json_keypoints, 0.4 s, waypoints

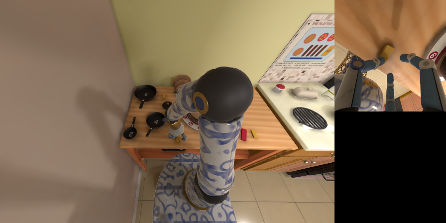R 342 78 46, 7 -19 -98, 34 -92 21, 46, tips 0 -22 145, 30 17 146, -33 19 147. Base. Head 0 52. Camera 15 151 707, 62 0 -78, 0 -100 0
{"arm": {"points": [332.6, 101.8, 163.1, 330.3, 108.8, 38.8, 352.8, 48.2, 52.6], "thumb": [0.0, -21.7, 144.6], "index": [29.5, 16.8, 146.5], "middle": [-32.5, 18.7, 146.6]}, "base": [0.0, 0.0, 0.000], "head": [-0.001, 0.901]}

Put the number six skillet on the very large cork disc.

{"arm": {"points": [339.9, 107.6, 169.8, 333.1, 124.6, 43.2, 366.1, 44.6, 61.7], "thumb": [0.0, -57.7, 147.2], "index": [29.6, 16.9, 146.4], "middle": [-32.7, 18.7, 146.5]}, "base": [0.1, -0.1, 0.000]}
